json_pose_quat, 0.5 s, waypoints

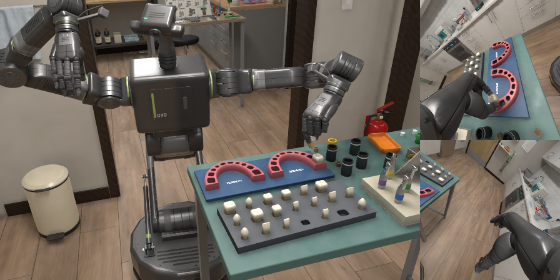R 379 -255 287, 0 0 -100, 100 0 0, 96, tips 15 -12 123, 21 106 124, 4 106 125, -13 107 122, -28 104 102. L 487 391 99, 0 0 -100, -50 87 0, 7, tips 15 -32 124, 15 -62 125, 7 -45 62, -10 -42 56, -22 -42 51. Base. Camera 1396 -35 617, -87 12 -47, 15 99 -4
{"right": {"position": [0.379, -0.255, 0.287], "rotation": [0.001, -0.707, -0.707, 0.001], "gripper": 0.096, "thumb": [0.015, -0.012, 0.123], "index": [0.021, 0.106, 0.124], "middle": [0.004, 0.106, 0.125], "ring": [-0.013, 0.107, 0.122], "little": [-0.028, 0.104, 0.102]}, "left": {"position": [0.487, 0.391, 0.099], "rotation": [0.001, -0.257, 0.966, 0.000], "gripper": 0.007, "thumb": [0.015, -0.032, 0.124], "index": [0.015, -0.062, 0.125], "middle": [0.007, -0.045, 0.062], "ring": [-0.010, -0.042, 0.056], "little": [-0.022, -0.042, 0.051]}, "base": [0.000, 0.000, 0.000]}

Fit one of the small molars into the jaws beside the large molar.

{"right": {"position": [0.379, -0.255, 0.286]}, "left": {"position": [0.487, 0.392, 0.084], "rotation": [0.001, -0.261, 0.965, -0.014], "gripper": 0.000, "thumb": [0.016, -0.043, 0.121], "index": [0.017, -0.052, 0.122], "ring": [-0.011, -0.042, 0.057], "little": [-0.022, -0.042, 0.050]}}
